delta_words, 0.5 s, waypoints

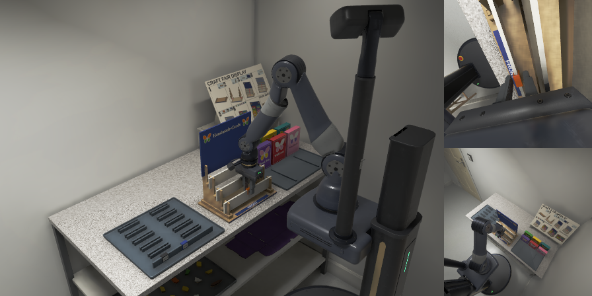R 89 945 1423, 0 100 0, -69 0 72, 24. Base. Camera 1821, -1 46 89, 100 2 0

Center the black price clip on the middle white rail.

R left 2 up 32 near 3 tipaway 0 B500500500
